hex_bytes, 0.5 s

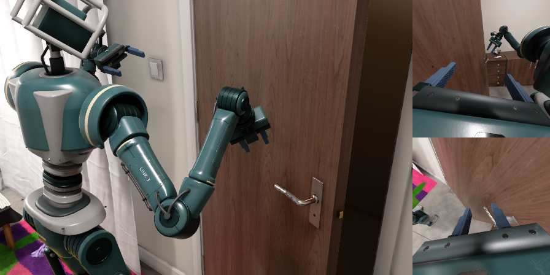R 121 496 1040, 33 79 52, 91 -41 4, 46. L -276 361 1429, 80 10 -60, -59 34 -73, 110. Camera 1666, -1 41 91, 100 3 0

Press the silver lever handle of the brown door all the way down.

4FF849AAB8D35C746B95B800800800800800800000
